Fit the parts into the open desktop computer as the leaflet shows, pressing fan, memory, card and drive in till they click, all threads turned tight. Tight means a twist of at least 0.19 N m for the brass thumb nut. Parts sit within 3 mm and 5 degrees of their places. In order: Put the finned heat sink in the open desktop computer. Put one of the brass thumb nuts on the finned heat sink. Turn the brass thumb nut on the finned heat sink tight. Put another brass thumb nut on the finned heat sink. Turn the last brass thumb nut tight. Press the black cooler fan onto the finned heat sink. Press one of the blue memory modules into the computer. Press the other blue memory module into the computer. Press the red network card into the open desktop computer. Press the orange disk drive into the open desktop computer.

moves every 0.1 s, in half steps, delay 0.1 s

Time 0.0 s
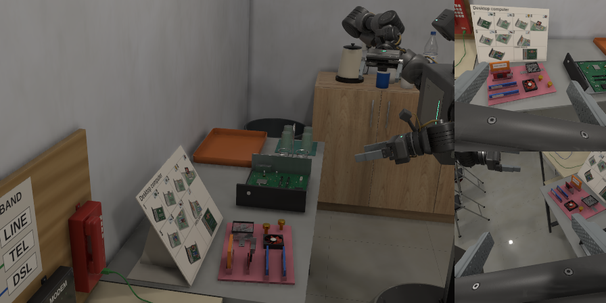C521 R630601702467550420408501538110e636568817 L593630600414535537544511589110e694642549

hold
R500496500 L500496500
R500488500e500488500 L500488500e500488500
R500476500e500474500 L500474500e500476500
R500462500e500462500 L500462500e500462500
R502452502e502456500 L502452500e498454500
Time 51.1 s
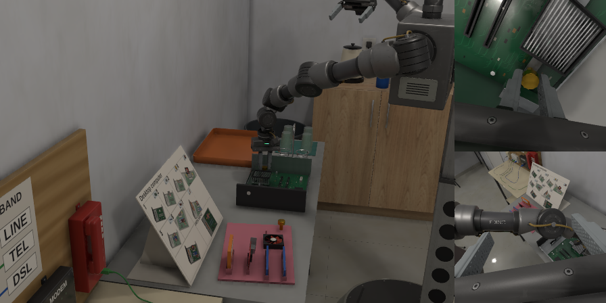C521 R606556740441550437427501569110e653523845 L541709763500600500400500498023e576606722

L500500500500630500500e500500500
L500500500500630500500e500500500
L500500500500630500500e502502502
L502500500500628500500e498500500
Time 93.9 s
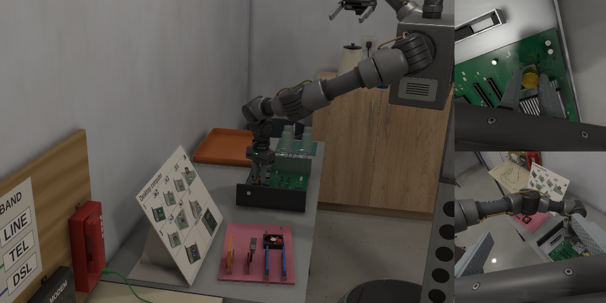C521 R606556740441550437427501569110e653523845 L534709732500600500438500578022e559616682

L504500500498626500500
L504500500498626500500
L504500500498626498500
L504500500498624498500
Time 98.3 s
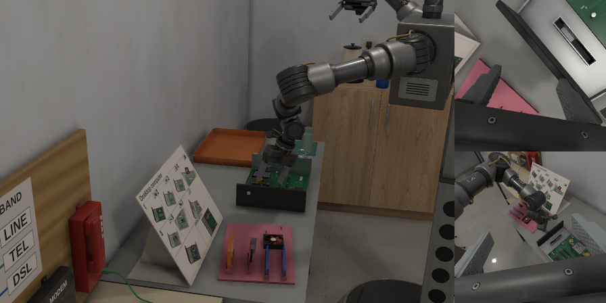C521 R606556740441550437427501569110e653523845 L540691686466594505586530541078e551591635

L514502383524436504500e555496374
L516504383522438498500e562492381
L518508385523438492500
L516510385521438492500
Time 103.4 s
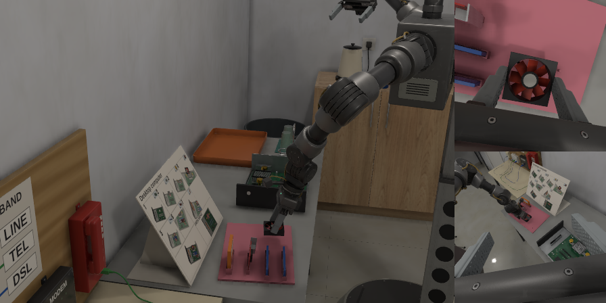C521 R606556740441550437427501569110e653523845 L539704634464593502505500600063e577591593

L498446596500506500500
L499458606500506500500e449502560
L498470614500506502500e437506579
L500478616
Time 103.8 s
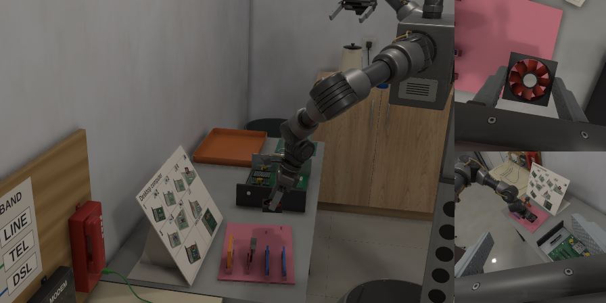C521 R606556740441550437427501569110e653523845 L538694653464593504509500600063e571589598

L500484618500504502500
L500486620500506500500
L500492618500506500500
L500496618500504500500
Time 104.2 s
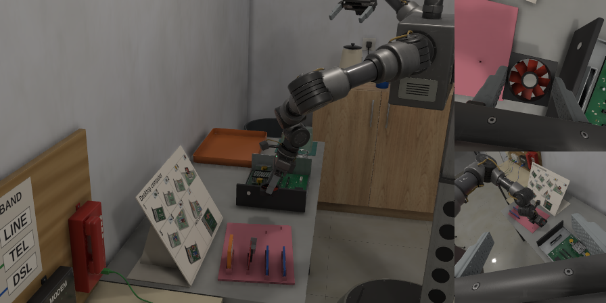C521 R606556740441550437428501569110e653523845 L538690677463593505512500599063e558592617

L500500618498504500500e461514625
L502500619498506500500e469510626
L502500619500506500500e478506619
L502502619500504500500
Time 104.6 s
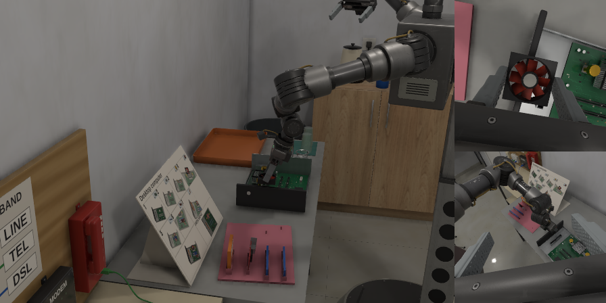C521 R606556740441550437428501569110e653523845 L538690700464593505516500599063e550594641

L500504618500504498500
L502506617500506498500
L502510617500506498500
L502512615500506500500
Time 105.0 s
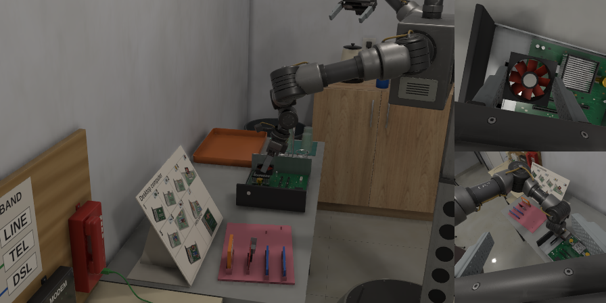C521 R606556740441550437428501569110e653523845 L538691724465593507519500598063e549597664

L501518608500504500500
L500524596500504500500
L500532570
L500536542
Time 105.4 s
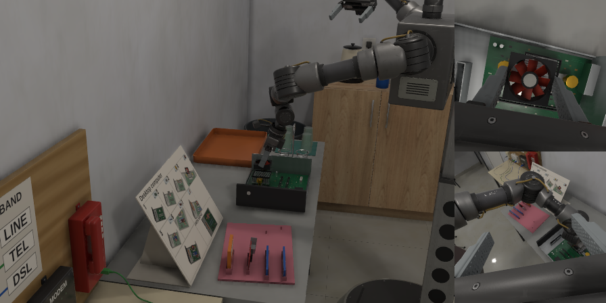C521 R606556740441550437428501569110e653523845 L537696745466594507522501598063e553601684

L499532516
L500524504
L500514498
L500508500
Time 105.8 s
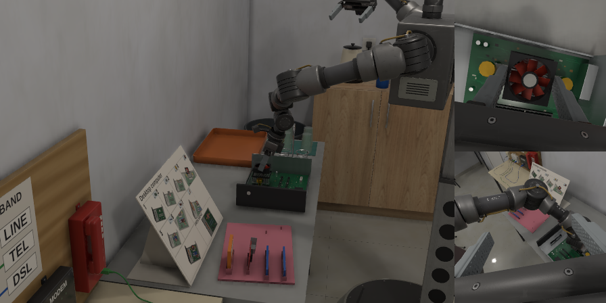C521 R606556740441550437427501569110e653523845 L537702748466594507522500598063e556605690

hold
hold
hold
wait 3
L500502498
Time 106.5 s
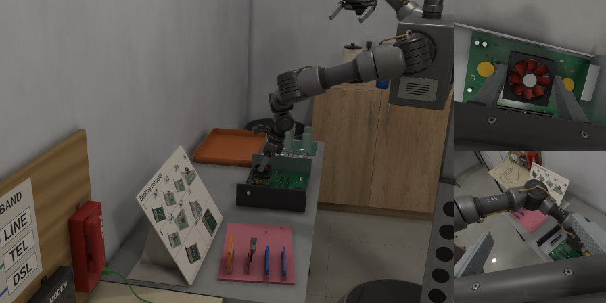C521 R606556740441550437427501569110e653523845 L537702748465594507522500598063e556606690

L500504498
L500508498
L500508500
L500510500
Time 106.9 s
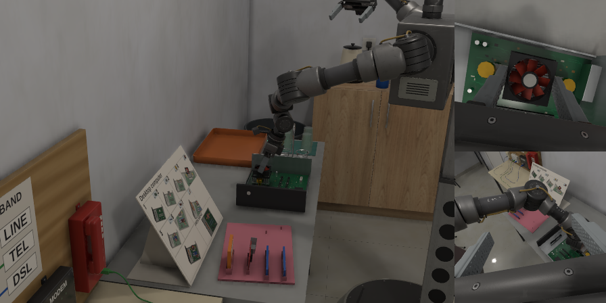C521 R606556740441550437427501569110e653523845 L537704748465594507522500598063e557606690

L500508500
L500508500
L500508500
hold
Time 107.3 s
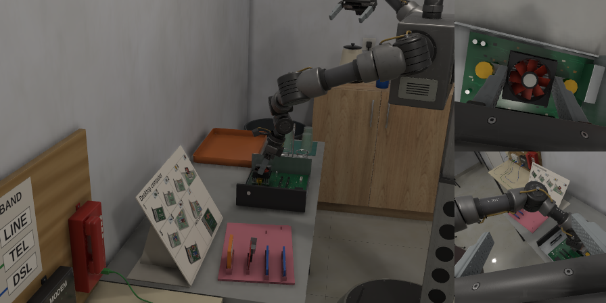C521 R606556740441550437427501569110e653523845 L537705748465594507522500598063e557607690

hold
hold
L500506500
L500512500
L500518500
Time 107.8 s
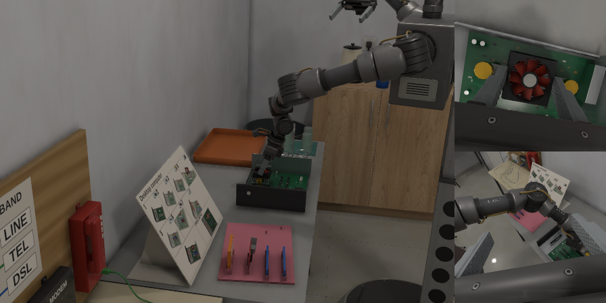C521 R606556740441550437427501569110e653523845 L537706748465593507522501598063e557608690

L500522498
hold
L500522498500500498500
hold
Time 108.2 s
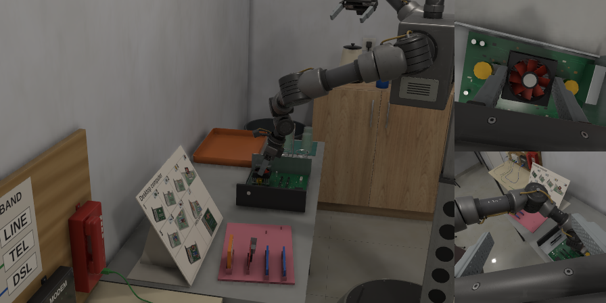C521 R606556740441550437427501569110e653523845 L537706748465593507522501598063e558608691

hold
L500510498e500498502
L500500498
L500496498
hold
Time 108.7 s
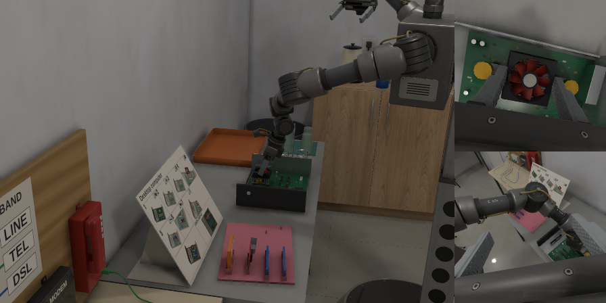C521 R606556740441550437427501569110e653523845 L537706748464593507522501598063e557607691

hold
hold
hold
L500500500500500500500
